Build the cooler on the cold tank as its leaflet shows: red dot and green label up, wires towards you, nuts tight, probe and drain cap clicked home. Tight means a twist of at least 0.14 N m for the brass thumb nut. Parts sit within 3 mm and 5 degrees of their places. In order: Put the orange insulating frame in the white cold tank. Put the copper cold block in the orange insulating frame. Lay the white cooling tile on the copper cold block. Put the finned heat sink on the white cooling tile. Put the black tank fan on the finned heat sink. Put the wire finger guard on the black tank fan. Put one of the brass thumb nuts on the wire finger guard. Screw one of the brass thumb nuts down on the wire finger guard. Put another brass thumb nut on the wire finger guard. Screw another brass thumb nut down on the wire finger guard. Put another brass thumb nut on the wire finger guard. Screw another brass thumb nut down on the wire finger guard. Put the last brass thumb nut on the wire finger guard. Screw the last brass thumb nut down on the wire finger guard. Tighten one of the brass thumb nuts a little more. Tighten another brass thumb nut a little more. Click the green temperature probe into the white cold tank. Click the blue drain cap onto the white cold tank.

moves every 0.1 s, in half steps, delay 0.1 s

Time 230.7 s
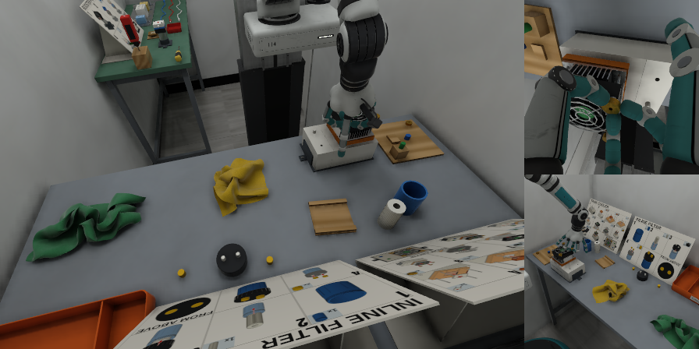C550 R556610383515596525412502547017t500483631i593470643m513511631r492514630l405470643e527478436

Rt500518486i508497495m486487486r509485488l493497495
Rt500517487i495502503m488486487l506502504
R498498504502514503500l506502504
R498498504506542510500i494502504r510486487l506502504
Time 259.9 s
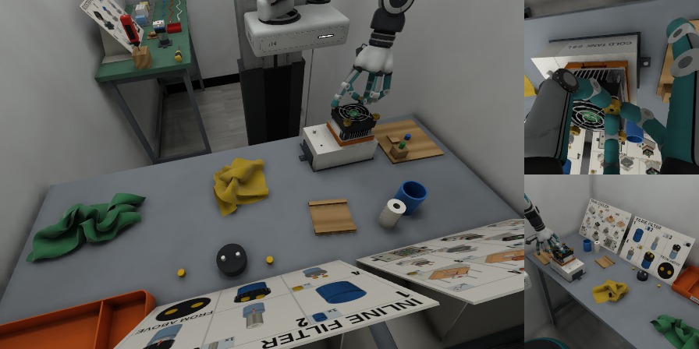C550 R571610406485596475552486416015t500486631i590471645m511512633r490513631l411471645e537467463

R498500497483600473500m494498497r503496497
R498500497485600472500
R495500496485600472500
R495500496486602474500t500504498m494497496
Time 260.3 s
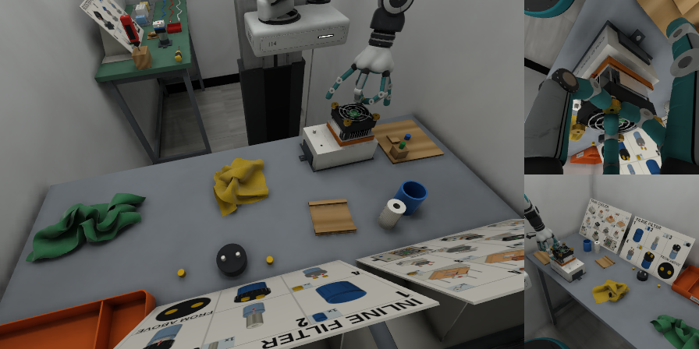C550 R571610406485596475478472407014t500486630i590471645m510512633r491512631l411471645e537467463

R496500498484602475500
R496500498483600473500
R494500499483600473500
R494500499485600472500
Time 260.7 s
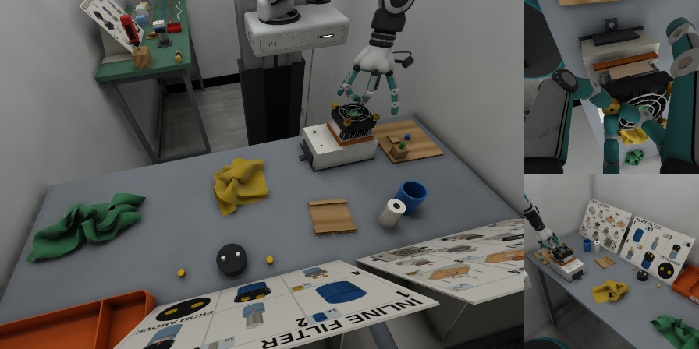C550 R571610406485595474417473451014t500486631i590471645m509513633r490512631l411471645e537467463

R494500499486600474500
R494500499487582480500t500502499m498498498r502499499
R494502499493542488500t500500499m500499500r501500500
R497502499501492502500t500500499m501501500r500501500
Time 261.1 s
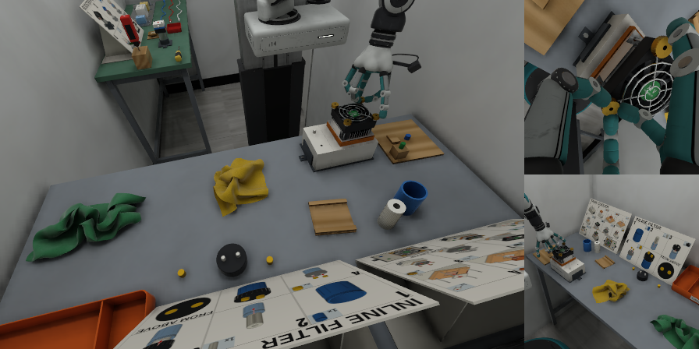C550 R571610406485595475401485505015t500485631i590471645m509512633r490512631l411471645e537467463

R497500499510442515500t500500499
R497500499515410524500t500499500m501502500r499501500
R496500500514400526500t500499500r500501500
R496500500514400526500t500498500m501502500r500502500
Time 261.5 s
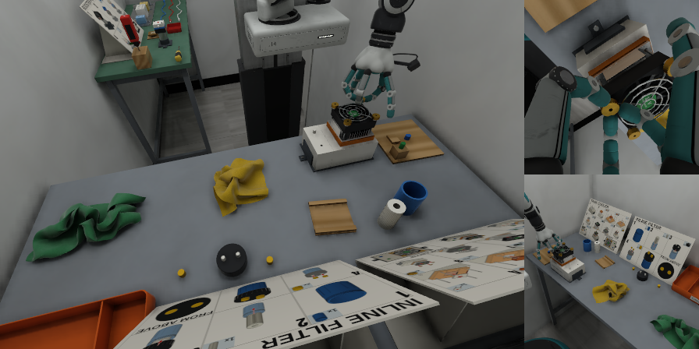C550 R571610406485595474417474451019t500483631i590471645m510514633r489514631l411471645e537467463

R497500502517400527500
R497500502517400527500
R496498500515400528500r500499500
R496498500514398526500r500499500
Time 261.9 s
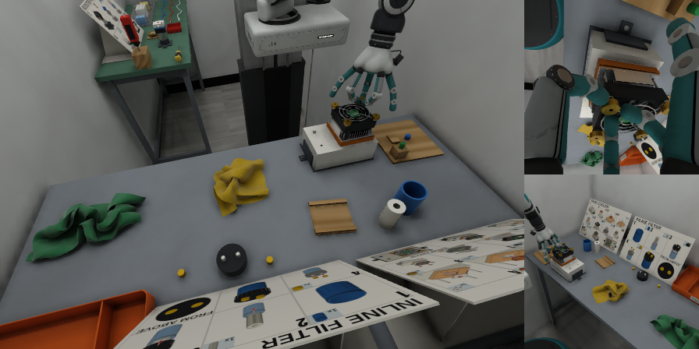C550 R570610406484595475478472407021t500481631i590471645m511515633r489515631l411471645e537467463

R498498501516398525500
R498498501517400527500t500501499
R498498501515400528500
R498498501514400526500t500500501i511496494m501501500r500501501l489496494
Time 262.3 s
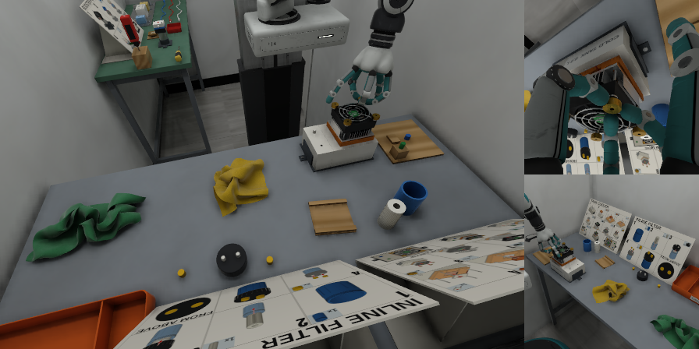C550 R570610406484595475552486416020t500482630i590471645m511515633r489514631l411471645e537467463

R498498501516400525500i513495493l487496492
R497498499517400527500t500499501i512496492l488496493
R497500499515400528500t500499501i509497493l490497494
R498500501514400526500i508497493r499501501l492498494
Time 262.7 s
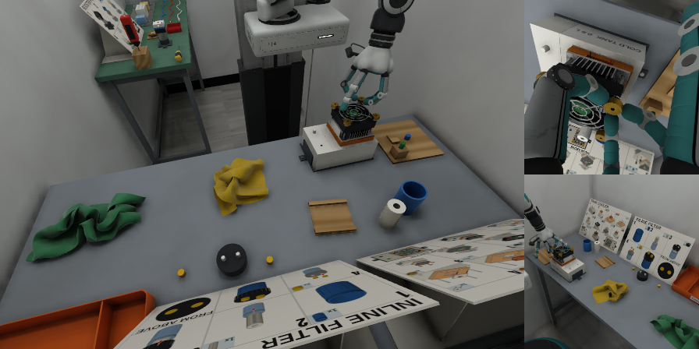C550 R570610406484595475596508473022t500481632i603467637m511516633r489515632l396466637e537467463

R498498504516400525500i508497494l493498494
R497496502517400527500i506498495l496499496
R496498500515400528500l493497493
R498500501514400526500
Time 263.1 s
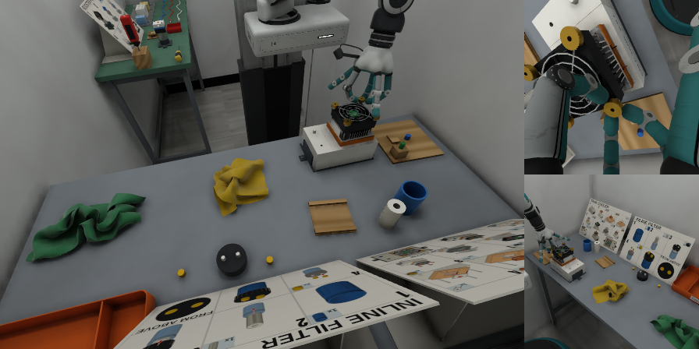C550 R570610406484595475585526545023t500481632i610464632m512516633r488516633l393465634e537467463

R498498501516400525500i503499497
R498498501517398527500l496499496
R498498501515398528500i504499496l496499496
R498498501514400526500i504499496
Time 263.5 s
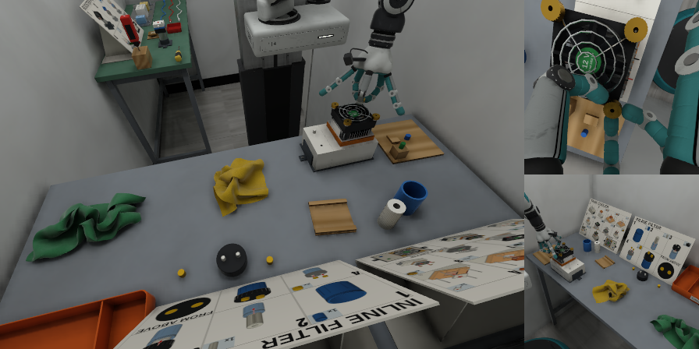C550 R570610406484595475525529592023t500481632i610464632m512516633r488516633l391464633e537467463

R498498501516400525500i502499498l496499496
R497498502516400525500
R496498500516400525500
R498498501514400526500i503499497
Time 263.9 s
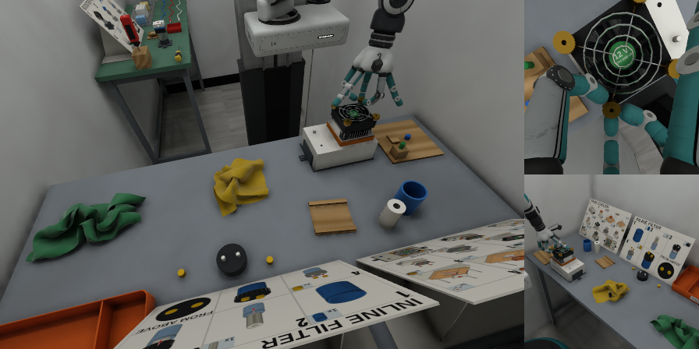C550 R570610406485596475452515586023t500481632i610464632m512516633r488516633l391464633e537467463

R498498501515400528500
R498500501513422520500t500503500m498497500r503497500
R497500499506462510500t500505500m497495500r504496500
hold
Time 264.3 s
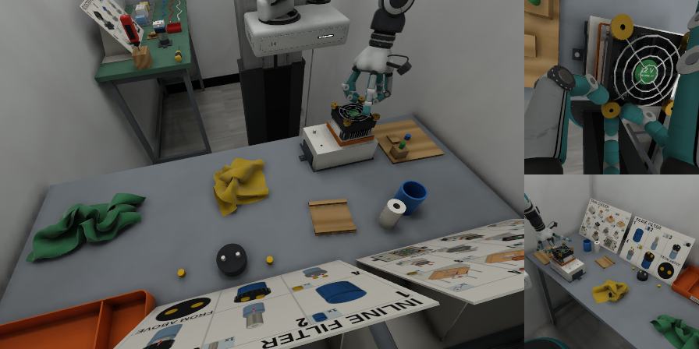C550 R570610406484596475413499549019t500483632i611464631m510514633r489514633l391464633e537468463

Rt500500499m500499499r501499499
R498498501t500502498i501500499m499499498r502497497l497499498
Rt500504496i498501502m498497496r504496495l501500501
Rt500503498i494502505m498498498r503497497l505502504
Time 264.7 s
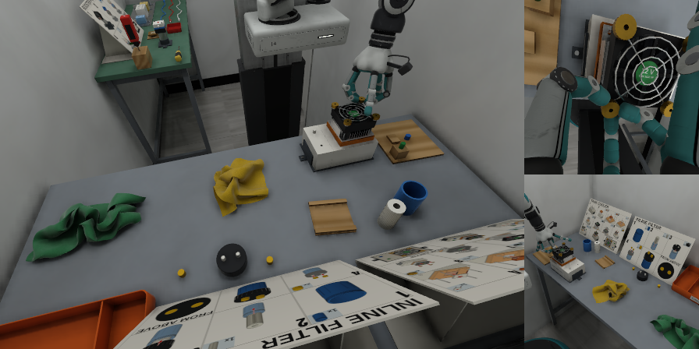C550 R570610406484595475413499549016t500484632i610464632m509513632r490513633l390464632e537468463

R498498501496522493500i494502505m499499499r502498498l506502505
R498496501489562483500i494502504r502497498l506502505
R498496501487590475500t500503497i494502504m498498498r502496497l506502505
R498498501485600472500t500504497i494502504m497498498r503495497
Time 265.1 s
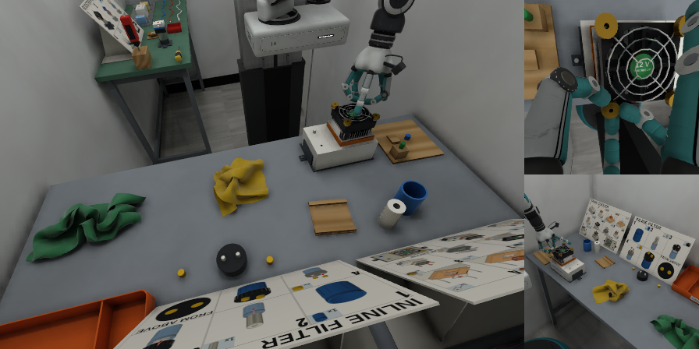C550 R570610406484596475438510578016t500484632i602467638m510512632r490514632l397466638e537468463

R497498499483600473500t500505496i494502504r503495496l503501502
R497498499483600473500i493502504r503494496
R497498499483600473500i494502503m497498498l501500500
R497498499483602473500i495502503l502501501
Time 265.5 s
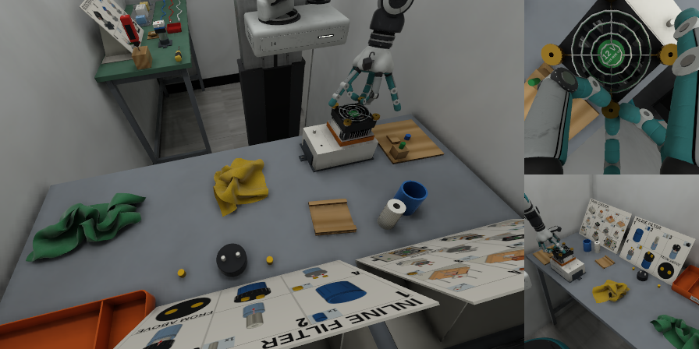C550 R570610406485595475510527596015t500485632i595469642m510512631r491514632l400468640e537467463

R499498498486600474500i495502502l504501502
R499498498486600474500i496501502l505502503
R499498498483600473500r502493496l505502503
R499498498483600473500l505502502
